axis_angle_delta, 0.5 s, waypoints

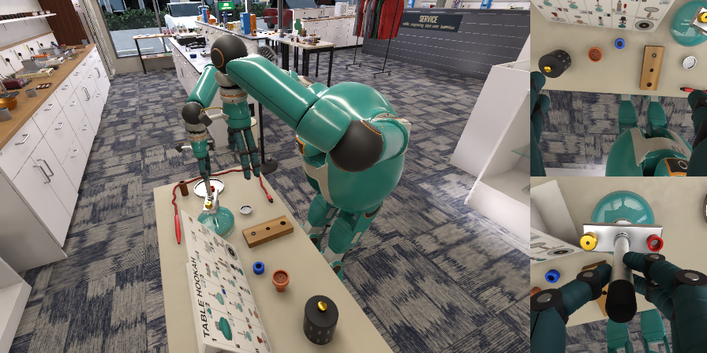R 529 -103 289, 2 2 -100, -27 -96 -3, 9, tips 0 -13 145, 12 12 146, -12 13 145. L 463 170 493, -1 0 -100, 0 -100 0, 126, tips 0 75 145, 12 -74 147, -12 -74 147. Base. Camera 614 698 818, -30 -76 -58, -92 40 -4

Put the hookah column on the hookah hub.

right position: -0.3 0.1 -0.2; rotation: 0.00 0.02 1.00 11.6; gripper: 1.5; thumb: 0.0 -0.4 0.0; index: 0.0 0.4 0.0; middle: 0.0 0.4 0.0
left position: 0.0 0.0 0.0
base: 0.0 0.0 0.0
